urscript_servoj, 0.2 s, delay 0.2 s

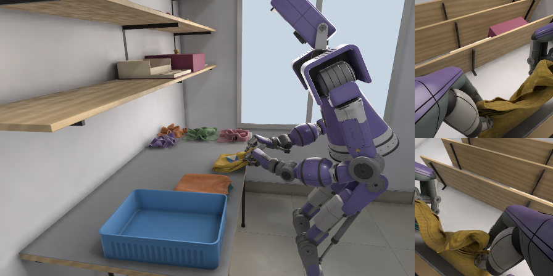R joints -10 23 -9 106 -11 28 24, 364 -137 57, 75 38 -53, 48 24 85, 0, tips 15 36 124, 16 55 126, 7 45 62, -10 44 55. L joints -4 12 -27 105 9 20 -11, 364 -5 57, 76 -38 -53, -48 24 -85, 0, tips 16 -37 123, 16 -56 125, 6 -45 63, -10 -43 56. Torso joints 452. Base. Camera 287 1167 569, 21 -93 -32, -98 -21 -3
servoj([-0.1775, 0.4005, -0.1488, 1.8580, -0.1931, 0.4925, 0.4227]) # right
rq_move(255) # right
set_thumb([0.015, 0.036, 0.124]) # right
set_index([0.016, 0.055, 0.126]) # right
set_middle([0.007, 0.045, 0.062]) # right
set_ring([-0.010, 0.044, 0.055]) # right
servoj([-0.0632, 0.2175, -0.4792, 1.8354, 0.1509, 0.3416, -0.1878]) # left
rq_move(255) # left
set_thumb([0.016, -0.037, 0.123]) # left
set_index([0.016, -0.056, 0.125]) # left
set_middle([0.006, -0.045, 0.063]) # left
set_ring([-0.010, -0.043, 0.056]) # left
set_torso([0.452])
set_base([0.000, 0.000, 0.0000])

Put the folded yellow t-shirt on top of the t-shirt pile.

servoj([-0.1844, 0.4694, -0.1527, 1.9991, -0.1856, 0.3119, 0.4667]) # right
set_thumb([0.017, 0.055, 0.117]) # right
set_index([0.020, 0.035, 0.117]) # right
set_ring([-0.010, 0.044, 0.056]) # right
servoj([-0.0715, 0.2035, -0.4529, 1.9712, 0.1532, 0.1494, -0.2004]) # left
set_thumb([0.017, -0.053, 0.117]) # left
set_index([0.019, -0.037, 0.117]) # left
set_ring([-0.010, -0.042, 0.056]) # left
